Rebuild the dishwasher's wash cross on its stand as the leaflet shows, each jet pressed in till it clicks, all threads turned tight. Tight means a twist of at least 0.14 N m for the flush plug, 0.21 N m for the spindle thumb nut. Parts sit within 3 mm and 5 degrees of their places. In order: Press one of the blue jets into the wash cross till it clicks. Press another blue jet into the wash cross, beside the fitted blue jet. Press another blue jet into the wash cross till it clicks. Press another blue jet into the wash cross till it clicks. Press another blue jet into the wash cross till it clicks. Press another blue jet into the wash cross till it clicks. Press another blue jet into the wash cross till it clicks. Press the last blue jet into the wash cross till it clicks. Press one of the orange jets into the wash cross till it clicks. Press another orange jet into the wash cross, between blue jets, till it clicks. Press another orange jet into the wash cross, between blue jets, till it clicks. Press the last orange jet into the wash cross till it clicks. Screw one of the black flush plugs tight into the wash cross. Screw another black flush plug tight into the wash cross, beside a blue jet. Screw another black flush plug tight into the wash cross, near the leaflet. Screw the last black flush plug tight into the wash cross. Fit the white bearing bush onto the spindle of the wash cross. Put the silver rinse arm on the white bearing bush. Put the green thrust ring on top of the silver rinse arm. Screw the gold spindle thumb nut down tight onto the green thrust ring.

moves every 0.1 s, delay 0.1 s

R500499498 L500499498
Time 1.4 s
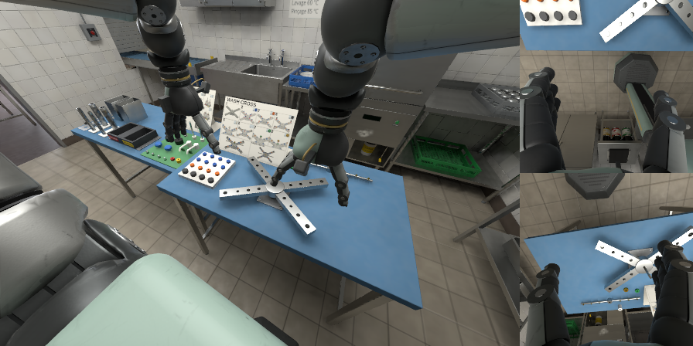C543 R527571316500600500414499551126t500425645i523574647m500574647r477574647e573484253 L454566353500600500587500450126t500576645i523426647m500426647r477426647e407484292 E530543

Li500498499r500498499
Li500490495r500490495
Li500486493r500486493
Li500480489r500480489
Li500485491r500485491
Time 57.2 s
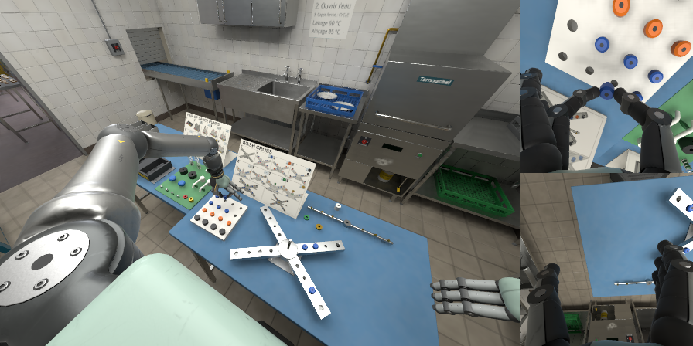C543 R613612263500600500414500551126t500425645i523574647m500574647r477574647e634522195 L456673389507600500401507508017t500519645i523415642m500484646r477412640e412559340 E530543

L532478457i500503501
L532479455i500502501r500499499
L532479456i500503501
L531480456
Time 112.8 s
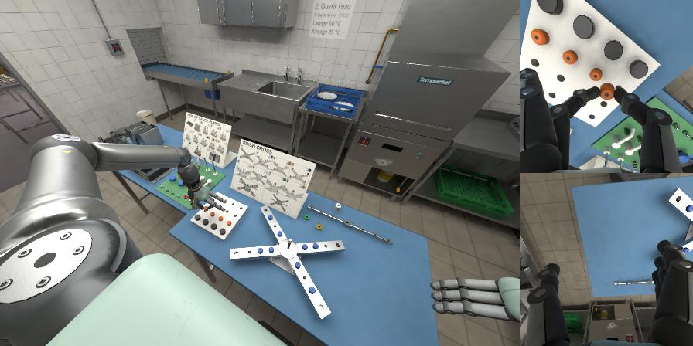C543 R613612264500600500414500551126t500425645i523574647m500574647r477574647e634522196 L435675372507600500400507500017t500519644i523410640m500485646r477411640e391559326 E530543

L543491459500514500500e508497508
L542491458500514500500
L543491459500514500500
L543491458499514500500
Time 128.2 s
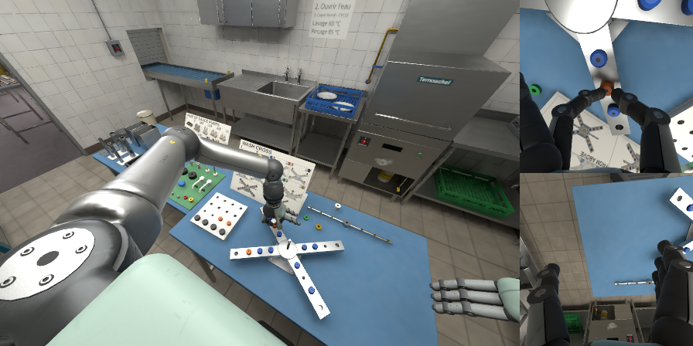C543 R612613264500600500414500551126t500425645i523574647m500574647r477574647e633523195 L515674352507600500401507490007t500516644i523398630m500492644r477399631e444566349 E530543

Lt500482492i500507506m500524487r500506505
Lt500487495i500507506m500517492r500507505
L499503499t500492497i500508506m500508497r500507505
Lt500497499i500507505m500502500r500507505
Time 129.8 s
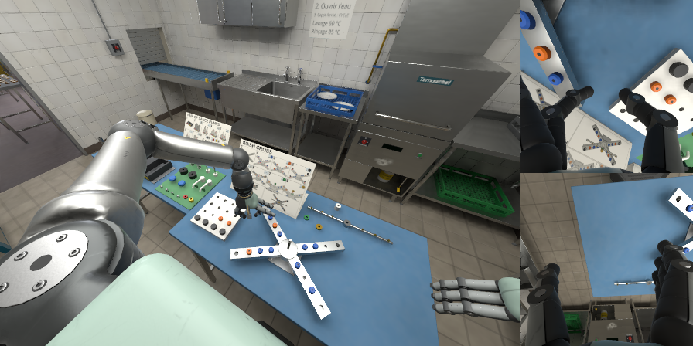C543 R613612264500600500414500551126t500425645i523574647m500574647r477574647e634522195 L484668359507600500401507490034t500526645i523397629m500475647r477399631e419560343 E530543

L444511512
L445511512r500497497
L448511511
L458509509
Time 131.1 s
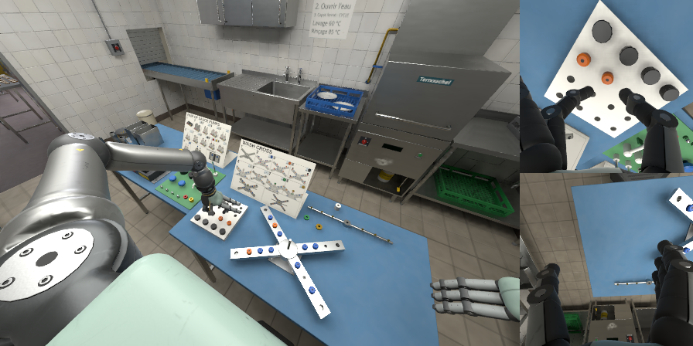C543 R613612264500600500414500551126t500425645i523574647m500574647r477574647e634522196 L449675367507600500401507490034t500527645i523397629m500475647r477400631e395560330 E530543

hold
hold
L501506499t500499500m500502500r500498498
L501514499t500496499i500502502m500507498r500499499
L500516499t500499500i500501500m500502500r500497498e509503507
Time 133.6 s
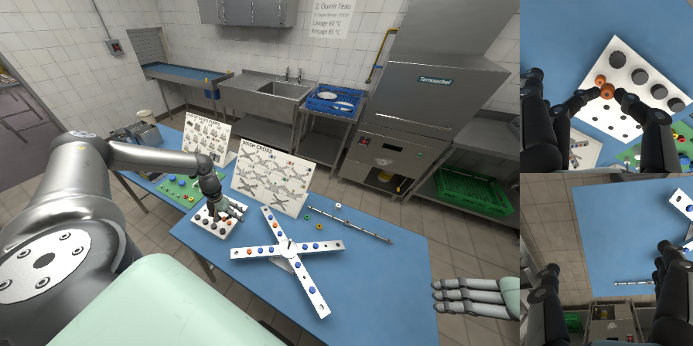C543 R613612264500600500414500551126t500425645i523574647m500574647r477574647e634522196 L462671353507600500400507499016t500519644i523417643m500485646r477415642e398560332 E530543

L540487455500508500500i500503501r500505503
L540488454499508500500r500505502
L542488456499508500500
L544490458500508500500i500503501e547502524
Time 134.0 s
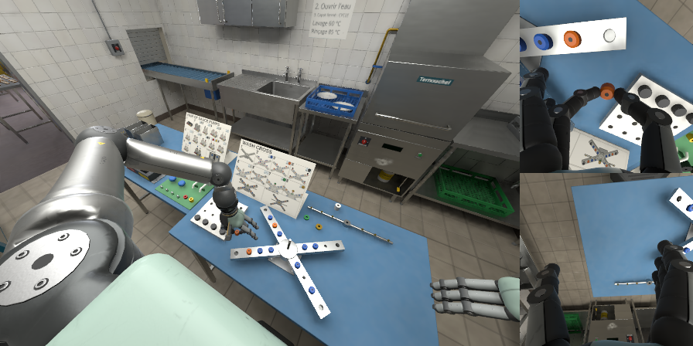C543 R613612264500600500414500551126t500425645i523574647m500574647r477574647e634522196 L477667336507600499401507510016t500519644i523420644m500485646r477421645e405560337 E530543

L547492460500508500500
L549493462499508500500
L551495465499508500500
L552497468500508500500e570505511
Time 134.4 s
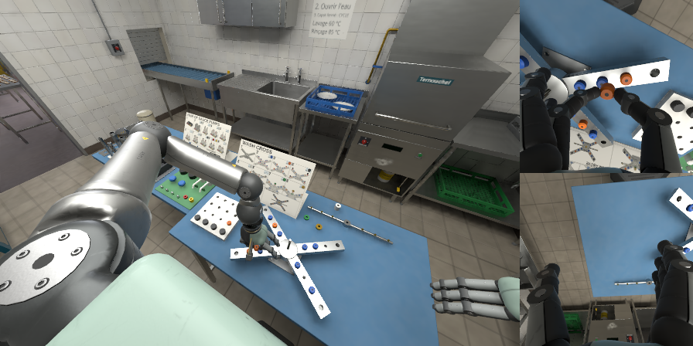C543 R613612264500600500414500551126t500425645i523574647m500574647r477574647e634522196 L498663320506600498403507522016t500519644i523422645m500485646r477422645e428562347 E530543

L553499471500508500500e571503505
L554500472500508499500
L553501473499508499500
L549501476500508500500
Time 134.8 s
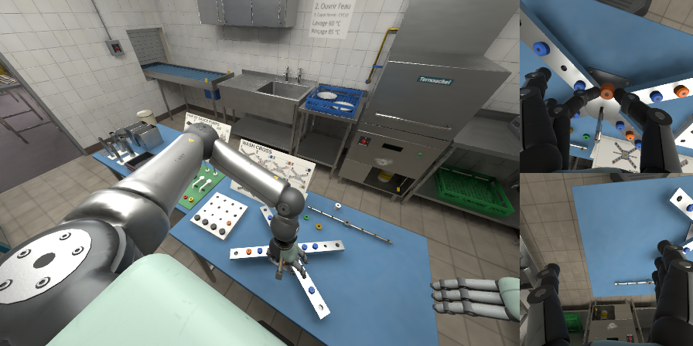C543 R612612264500600500414500551126t500425645i523574647m500574647r477574647e633522196 L522664307506600498406507534016t500519644i523422645m500485646r477422645e459564349 E530543

L540500480500506500500
L529500485500504499500
L515499492
L503499498500501499500
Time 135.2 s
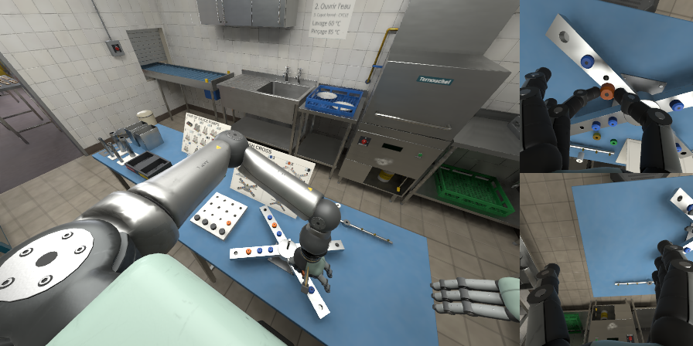C543 R612612264500600500414500551126t500425645i523574647m500574647r477574647e633522196 L538664300506600497409506541016t500519644i523422645m500485646r477422645e479567344 E530543

hold
hold
hold
hold
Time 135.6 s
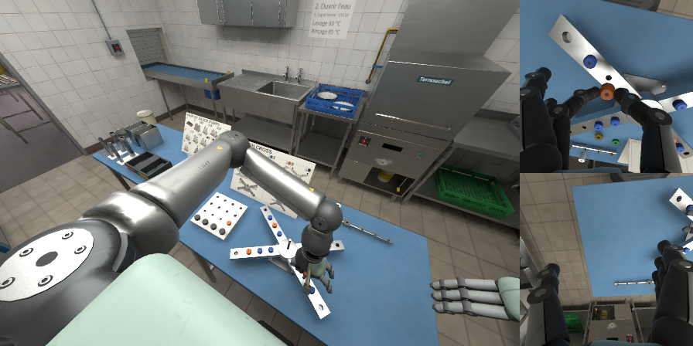C543 R612612264500600500414500551126t500425645i523574647m500574647r477574647e633522196 L539664300506600497409507542016t500519644i523422645m500485646r477422645e480567344 E530543

hold
L498500500
hold
hold
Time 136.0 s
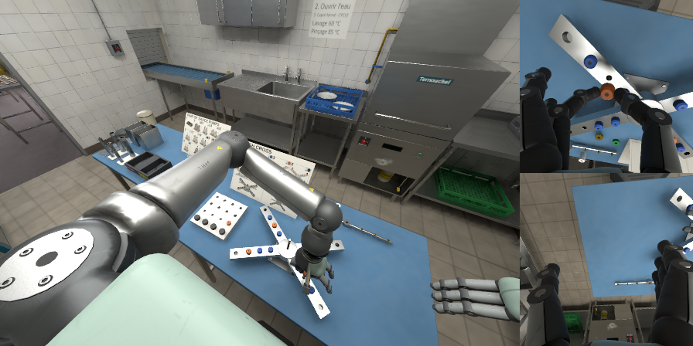C543 R612612264500600500414500551126t500425645i523574647m500574647r477574647e633522196 L539664300506600497409507542016t500519644i523422645m500485646r477422645e480567344 E530543

L498499500
hold
L499504500e502500499
L500513500e503505498
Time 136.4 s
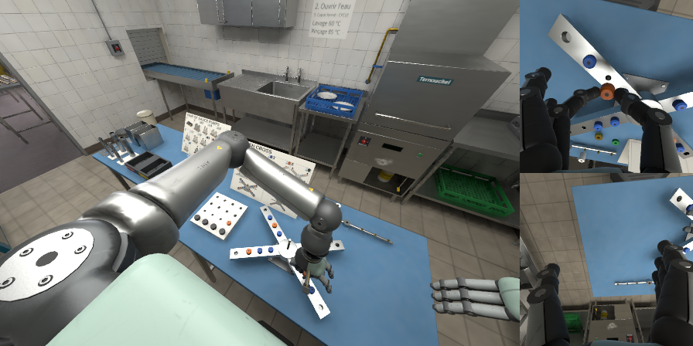C543 R612612264500600500414500551126t500425645i523574647m500574647r477574647e633522196 L539664300506600497409507542016t500519644i523422645m500485646r477422645e480567344 E530543

L500518500
L499517500
L499513500
L499510500
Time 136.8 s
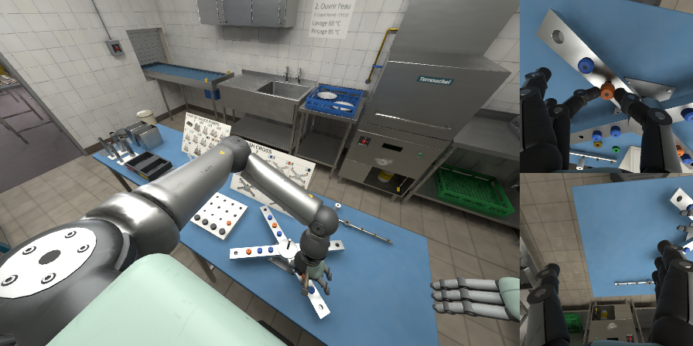C543 R612612264500600500414500551126t500425645i523574647m500574647r477574647e633522196 L539671300506600497409507542016t500519644i523422645m500485646r477422645e480570343 E530543

L498507499
hold
hold
hold
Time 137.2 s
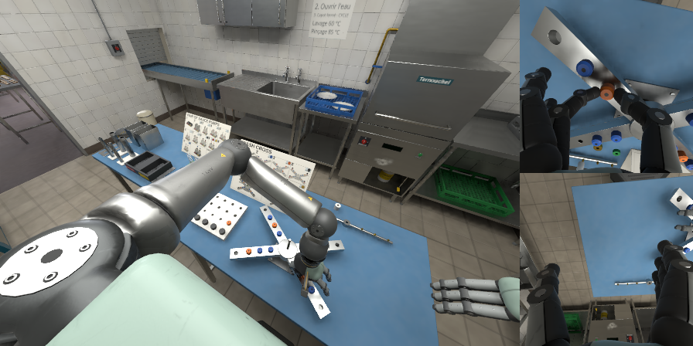C543 R612612264500600500414500551126t500425645i523574647m500574647r477574647e633522196 L539674300507600497409507542016t500518644i523422645m500485646r477422645e480572343 E530543

L496501502498500496500t500489496i500498499m500518492r500499500
L494502503497500492500t500480491i500496498m500531484r500497499
L494503502497500494500t500473486i500497499m500540474r500498499
L495505501i500499500r500501500
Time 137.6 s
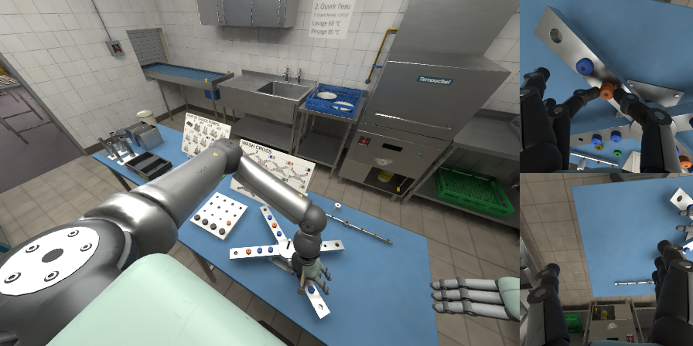C543 R612612264500600500414500551126t500425645i523574647m500574647r477574647e633522196 L538674301514599494410515542015t500517644i523420644m500485646r477420644e474573344 E530543

L496507500i500502501m500541473
L496509500m500542473r500502501
L496510500t500477488i500502501
L496511501t500476488m500542473
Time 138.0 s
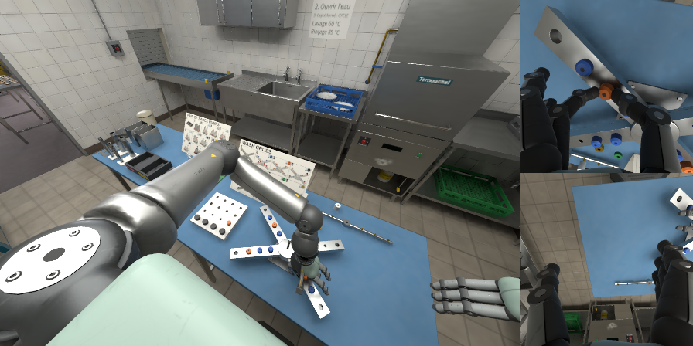C543 R612612264500600500414500551126t500425645i523574647m500574647r477574647e633522196 L539675301515599493411516542013t500514642i523421644m500484646r477421644e472574345 E530543

L496511501
hold
hold
L497505500t500479490i500501500m500540476
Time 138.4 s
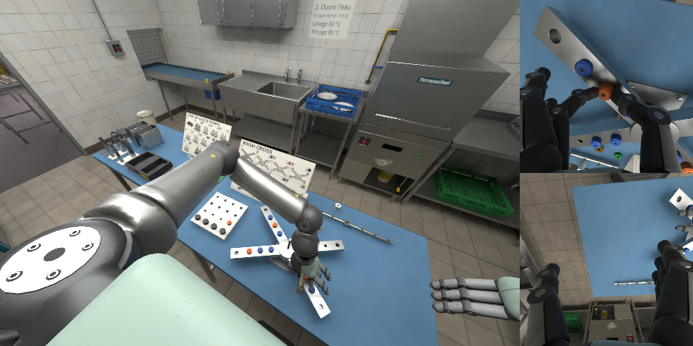C543 R613612264500600500414500551126t500425645i523574647m500574647r477574647e634522197 L539675301515599493411517542013t500514642i523421645m500483646r477422645e473575345 E530543

L497500500t500483493m500535482r500501500
L498499500t500486495m500531485
L497498499t500488496m500527488
L497497499t500489496m500525489
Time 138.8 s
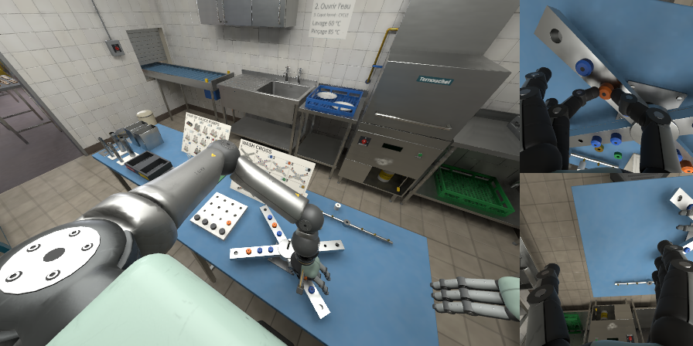C543 R612612264500600500414500551126t500425645i523574647m500574647r477574647e633522196 L539674300514599493410516541014t500515643i523423645m500484646r477423645e472574345 E530543

L497497500t500489496m500522491
L498496500t500489496m500521491
L498494500m500519492
L498493500t500489496
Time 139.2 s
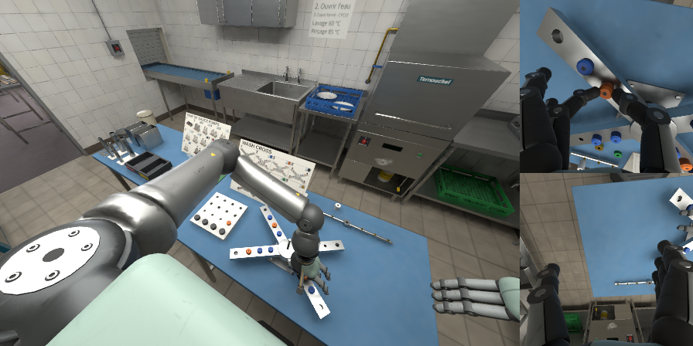C543 R612612264500600500414500551126t500425645i523574647m500574647r477574647e633522196 L539673300514599493410516541014t500516644i523423645m500484646r477423645e472573345 E530543

L497493500m500518493
L497493500t500493498r500499500e502492501
L498493500t500501500i500497499m500507497r500497499
Lt500502502i500493497m500501501r500493497
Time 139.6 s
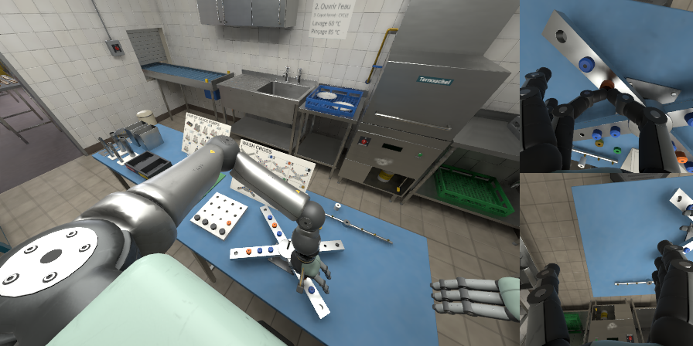C543 R612612264500600500414500551126t500425645i523574647m500574647r477574647e633522196 L538670301514599493410515541000t500510642i523422645m500496643r477422645e473571345 E530543

L499498499t500500501i500492496m500502501r500492496
Lt500502503i500478485m500496504r500477485
Lt500499502m500499503
Lt500498501m500501502
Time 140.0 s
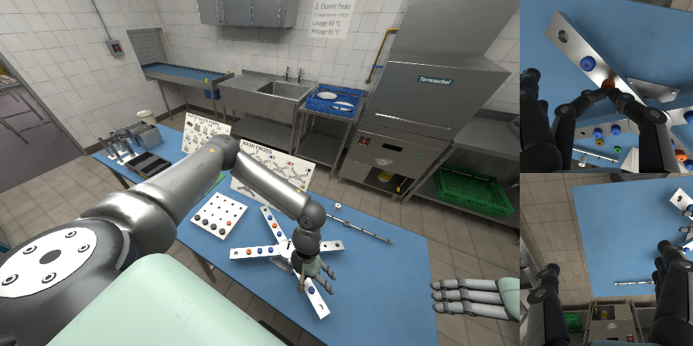C543 R612612264500600500414500551126t500425645i523574647m500574647r477574647e633522196 L538670300514599493410515541001t500512644i523407636m500494645r477406636e473570345 E530543

Lt500496500
Lt500495500
Lt500501500m500496500
L499499499501500502500t500506500m500492499
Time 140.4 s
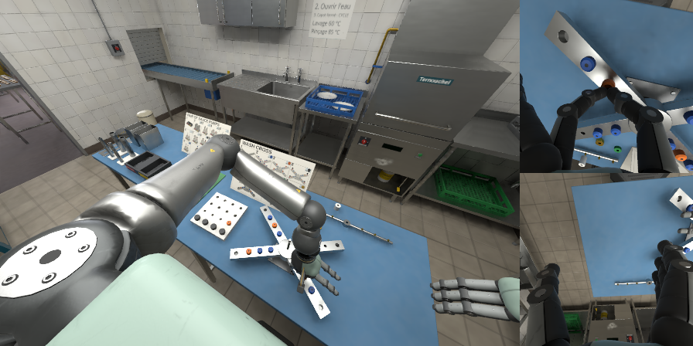C543 R612612264500600500414500551126t500425645i523574647m500574647r477574647e633522196 L538670300514599493410515541000t500509645i523398629m500493647r477397629e473570345 E530543

L499499499502500504500t500501500m500498499
L500500499503500505500t500503500m500497500
L501501499503500505500t500505500m500495500
L500502500t500509500m500491500
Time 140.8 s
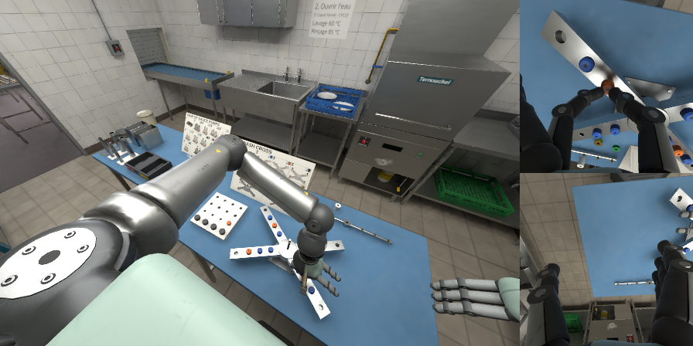C543 R612612264500600500414500551126t500425645i523574647m500574647r477574647e633522196 L539670300507600497409508542007t500513645i523398629m500488646r477397629e480570343 E530543

L498502500t500511500m500489500
Lt500511500m500489500
hold
hold
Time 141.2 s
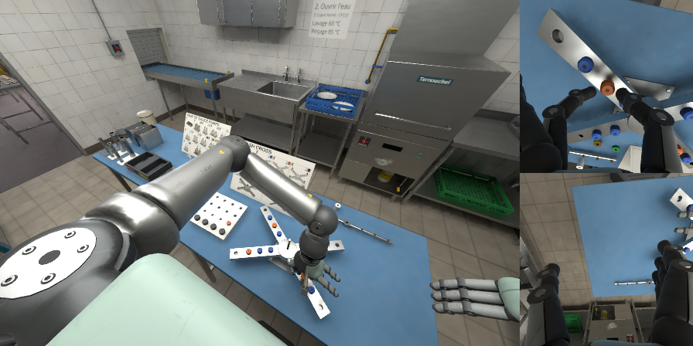C543 R612612264500600500414500551126t500425645i523574647m500574647r477574647e633522196 L539671300506600497409507542028t500523645i523398629m500477646r477397629e480570343 E530543

hold
L500503500
L500506500
L499506500
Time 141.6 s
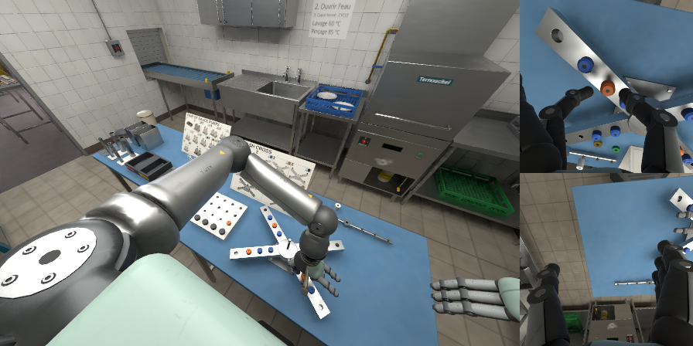C543 R612612264500600500414500551126t500425645i523574647m500574647r477574647e633522196 L539672301506600497409507542034t500527645i523398629m500475646r477397629e480570343 E530543

L498505500t500498500m500501500
L498504500m500503500
L499502500t500494498i500502502m500508498r500502502
L499501499t500499500i500499500m500500501r500500499
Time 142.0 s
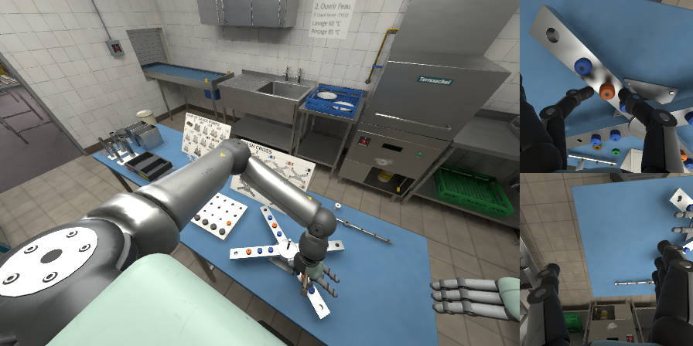C543 R612612264500600500414500551126t500425645i523574647m500574647r477574647e633522196 L539674301506600497409507542031t500525645i523398629m500476646r477397629e480572343 E530543

L499500499m500499500
Lm500498501
Lt500499500m500502500
Lt500495500m500504500r500497497
Lm500505500
